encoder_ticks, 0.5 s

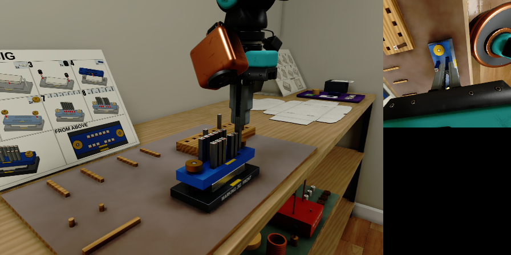R joints 20 -11 108 0 83 -109, 514 -162 138, 0 0 -100, -100 2 0, 9. Camera 287 272 258, 60 -75 -28, -79 -62 -1
2273,1921,3276,2049,2994,811,9

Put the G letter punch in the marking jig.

2273,1921,3286,2050,2984,816,0
